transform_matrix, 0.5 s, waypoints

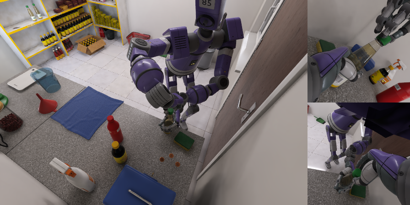R 459 -355 1070, -1 0 -100, -43 90 1, 35, tips 15 22 125, 23 72 126, 6 72 125, -10 41 66. L 463 -396 950, 16 -98 -14, -99 -16 0, 3, tips 15 -35 122, 21 -59 123, 5 -47 120, -12 -53 120. Camera 841 -563 1632, -62 20 -76, 30 95 0
right matrix: -0.901 -0.433 -0.006 0.459 -0.433 0.901 0.004 -0.355 0.004 0.007 -1.000 1.070; gripper: 0.035; thumb: 0.015 0.022 0.125; index: 0.023 0.072 0.126; middle: 0.006 0.072 0.125; ring: -0.010 0.041 0.066
left matrix: 0.021 -0.987 0.158 0.463 -0.138 -0.159 -0.978 -0.396 0.990 -0.002 -0.140 0.950; gripper: 0.003; thumb: 0.015 -0.035 0.122; index: 0.021 -0.059 0.123; middle: 0.005 -0.047 0.120; ring: -0.012 -0.053 0.120

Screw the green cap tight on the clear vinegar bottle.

right matrix: -0.912 -0.411 -0.006 0.459 -0.411 0.912 0.004 -0.355 0.004 0.006 -1.000 1.069; gripper: 0.021; thumb: 0.015 0.031 0.124; index: 0.024 0.063 0.125; middle: 0.006 0.066 0.125; ring: -0.010 0.041 0.065
left matrix: 0.021 -0.987 0.157 0.463 -0.139 -0.158 -0.978 -0.396 0.990 -0.001 -0.141 0.950; gripper: 0.000; thumb: 0.016 -0.046 0.119; index: 0.021 -0.055 0.122; middle: 0.005 -0.046 0.120; ring: -0.012 -0.051 0.119
